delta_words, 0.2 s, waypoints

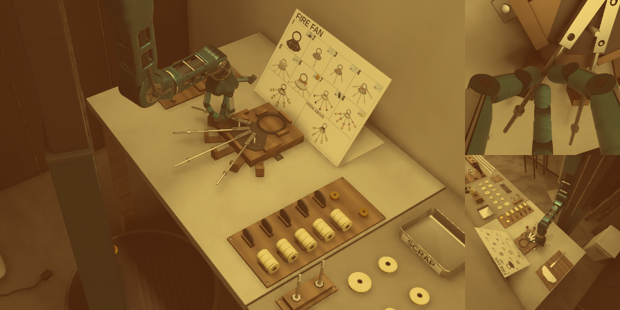R -17 1269 1422, -1 100 -10, -38 -9 -92, 10, tips 0 -11 152, 12 7 153, -12 7 153. Base. Camera 1324, 1 71 70, 100 -1 0

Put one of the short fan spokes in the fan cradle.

R down 8 tipaway 0 close 10t500507497i496498499m502499499 B500500500
